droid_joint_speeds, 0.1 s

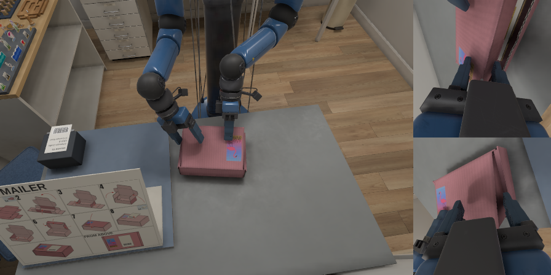R joints 13 -4 105 25 -87 11, 470 -206 121, 30 37 -88, -31 -84 -45, 80. L joints -45 3 95 -19 -71 -53, 461 -70 114, 53 -9 -85, -83 15 -53, 44. Torso joints 796. Base. Camera 845 -177 761, -50 4 -86, 12 99 -2

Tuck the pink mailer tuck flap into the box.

[0.00, 0.00, -0.01, 0.00, 0.00, 0.00, 0.15, -0.13, -0.16, -0.09, -0.32, 0.43, 0.31, 0.54, 0.000, 0.000, 0.000, 0.00]
